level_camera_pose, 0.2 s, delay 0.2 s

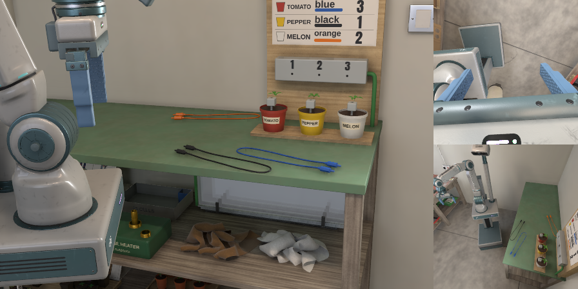R -177 179 684, 0 100 0, 7 0 -100, 110. Base. Camera 540, -1 33 94, 100 4 0
R456545421500600500507500400110 B500500500

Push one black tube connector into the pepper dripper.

B514501542
